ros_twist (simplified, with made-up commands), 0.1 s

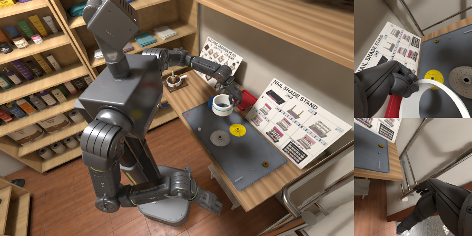R 381 -199 138, 0 0 -100, 100 0 0, 81, tips 13 -10 103, 18 89 104, 3 90 105, -11 90 102, -24 88 86. L 437 334 196, -11 2 -99, -98 15 11, 0, tips 12 -33 104, 20 -45 105, 5 -46 105, -9 -35 47, -18 -35 43. Base. Camera 399 -407 925, -26 60 -75, 96 27 -11

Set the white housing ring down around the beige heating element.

right_twist: {linear: {x: 0.000, y: 0.004, z: 0.001}, angular: {x: 0.00, y: 0.00, z: 0.00}}
right_gripper: {position: 0.081}
right_thumb: {thumb_x: 0.000, thumb_y: 0.000, thumb_z: 0.000}
right_index: {index_x: 0.000, index_y: 0.000, index_z: 0.000}
right_middle: {middle_x: 0.000, middle_y: 0.000, middle_z: 0.000}
right_ring: {ring_x: 0.000, ring_y: 0.000, ring_z: 0.000}
right_little: {little_x: 0.000, little_y: 0.000, little_z: 0.000}
left_twist: {linear: {x: -0.122, y: 0.185, z: 0.052}, angular: {x: -0.01, y: 0.02, z: 0.53}}
left_gripper: {position: 0.000}
left_thumb: {thumb_x: 0.000, thumb_y: 0.000, thumb_z: 0.000}
left_index: {index_x: 0.000, index_y: 0.000, index_z: 0.000}
left_middle: {middle_x: 0.000, middle_y: 0.000, middle_z: 0.000}
left_ring: {ring_x: 0.000, ring_y: 0.000, ring_z: 0.000}
left_little: {little_x: 0.000, little_y: 0.000, little_z: 0.000}
cmd_vel: {linear: {x: 0.000, y: 0.000}, angular: {z: 0.00}}
